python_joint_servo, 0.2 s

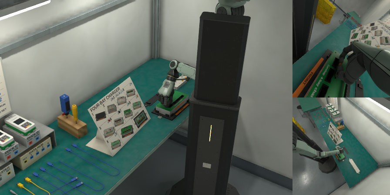R joints -56 0 86 37 -96 -105, 158 331 49, -2 1 -100, -95 31 2, 0, tips 24 41 128, 30 65 130, 8 54 76, -14 52 68. Torso joints 830. Base. Camera -1892 -172 1428, 81 25 -53, 30 -95 0
arm.servo_j([-0.985, -0.004, 1.502, 0.642, -1.681, -1.833])
arm.gripper.move(0.000)
arm.move_thumb(0.024, 0.041, 0.128)
arm.move_index(0.030, 0.065, 0.130)
arm.move_middle(0.008, 0.054, 0.076)
arm.move_ring(-0.014, 0.052, 0.068)
torso.move(0.830)
base.move(0.000, 0.000, 0.000)

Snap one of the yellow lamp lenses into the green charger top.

arm.servo_j([-0.984, -0.010, 1.494, 0.635, -1.676, -1.853])
arm.move_thumb(0.024, 0.047, 0.126)
arm.move_index(0.028, 0.059, 0.127)
arm.move_middle(0.008, 0.054, 0.077)
arm.move_ring(-0.014, 0.052, 0.067)
torso.move(0.829)
